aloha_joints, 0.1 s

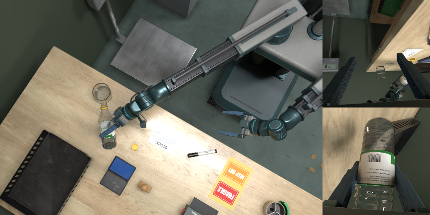R joints 28 134 134 0 -29 61, 823 -587 118, 77 -42 -49, 61 23 76, 58. L joints -20 26 30 44 -64 -65, 528 -162 80, 20 -74 -65, 96 27 0, 80. Torso joints 626. Camera 797 -322 1401, -14 -8 -99, -51 86 0
[-0.348, 0.026, 0.030, 0.767, -1.112, -1.143, 1.00, 0.494, 0.134, 0.134, -0.002, -0.506, 1.058, 0.73, 0.626]

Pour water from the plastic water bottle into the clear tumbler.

[-0.347, 0.026, 0.030, 0.768, -1.112, -1.143, 1.00, 0.458, 0.126, 0.126, -0.003, -0.476, 0.931, 0.69, 0.626]
